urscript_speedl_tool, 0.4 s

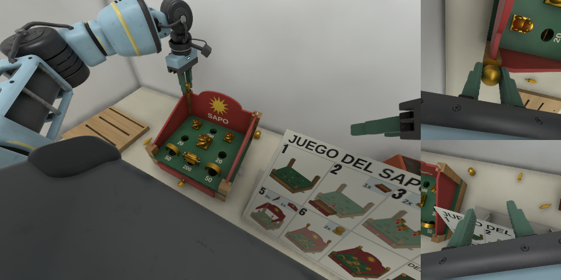R 294 183 167, 3 82 58, 100 0 -5, 49. L -91 298 499, 0 100 0, -49 0 -87, 26. Base. Camera 509, 0 78 62, 100 0 0

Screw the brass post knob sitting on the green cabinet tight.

speedl(in_tool([0.000, 0.000, 0.000, 0.00, 0.00, 0.00]), a=5) # right
rq_move(141) # right
speedl(in_tool([0.000, 0.001, 0.000, 0.01, 0.02, 1.14]), a=5) # left
rq_move(199) # left
set_base([0.000, 0.000, 0.000])
